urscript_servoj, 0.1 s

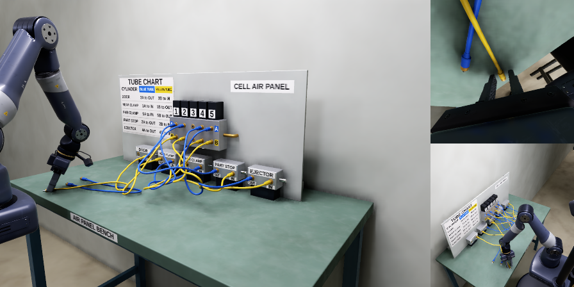R joints -21 45 107 30 48 -149, 320 190 19, -38 25 -89, -57 -82 0, 29. Torso joints 548. Base. Camera -160 -943 390, 77 61 -20, 62 -79 -1
servoj([-0.3671, 0.7939, 1.8631, 0.5245, 0.8416, -2.5963])
rq_move(189)
set_torso([0.548])
set_base([0.000, 0.000, 0.0000])

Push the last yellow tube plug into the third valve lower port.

servoj([-0.3679, 0.8047, 1.8607, 0.5262, 0.8369, -2.5989])
set_base([0.000, 0.000, -0.0001])
